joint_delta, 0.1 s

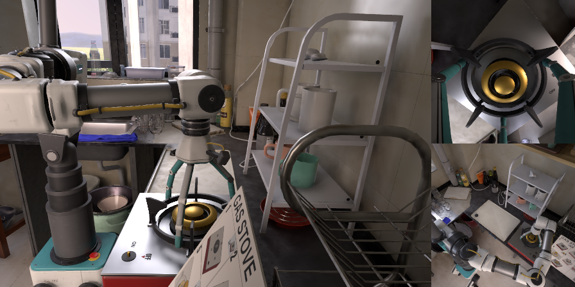R joints 90 77 -82 93 -92 92 3, 507 -447 95, 0 0 -100, -98 -22 0, 175, tips 0 -98 197, 87 51 196, -88 51 196. Torso joints 260. Base. Camera 511 -1002 465, 6 94 -32, 100 -6 3

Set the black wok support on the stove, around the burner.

R496500499500499496499498t500530507i456475509m544476509 B500500500
